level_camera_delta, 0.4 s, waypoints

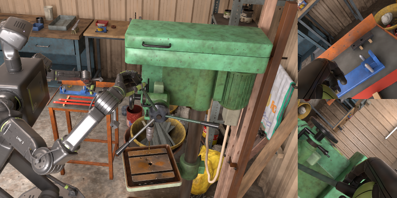R -9 541 954, 83 -1 55, -54 16 82, 13, tips 15 33 124, 21 63 125, 4 58 125, -12 58 122, -28 60 109. L -369 1099 1767, 0 100 0, -7 0 -100, 15, tips 17 -26 107, 17 -68 108, 6 -44 74, -10 -40 66, -21 -39 60. Base. Camera 1864, 2 54 84, 100 -4 0

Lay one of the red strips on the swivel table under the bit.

R500500500500500500489t501508499i500499500m500493500r500494500l500495500 L500500500500500500499t500501499i499500500m500500500r500501500l500500499
